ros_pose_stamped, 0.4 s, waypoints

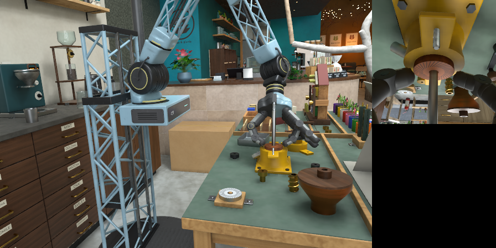R 568 -195 76, -2 -53 -85, 100 -4 0, 52, tips 0 -39 162, 30 125 157, 0 37 164, -30 122 159. Camera 544 -1109 349, -28 94 -21, 96 27 -6
pose: {position: {x: 0.5680, y: -0.1954, z: 0.0759}, orientation: {x: 0.695, y: 0.664, z: -0.199, w: 0.191}}
gripper: {position: 0.0522}
thumb: {thumb_x: 0.0000, thumb_y: -0.0386, thumb_z: 0.1620}
index: {index_x: 0.0303, index_y: 0.1249, index_z: 0.1568}
middle: {middle_x: 0.0000, middle_y: 0.0369, middle_z: 0.1638}
ring: {ring_x: -0.0303, ring_y: 0.1222, ring_z: 0.1593}

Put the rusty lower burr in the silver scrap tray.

pose: {position: {x: 0.5680, y: -0.1943, z: 0.0738}, orientation: {x: 0.695, y: 0.664, z: -0.198, w: 0.192}}
gripper: {position: 0.0502}
thumb: {thumb_x: 0.0000, thumb_y: -0.0370, thumb_z: 0.1581}
index: {index_x: 0.0303, index_y: 0.1243, index_z: 0.1574}
middle: {middle_x: 0.0000, middle_y: 0.0350, middle_z: 0.1608}
ring: {ring_x: -0.0303, ring_y: 0.1248, ring_z: 0.1567}
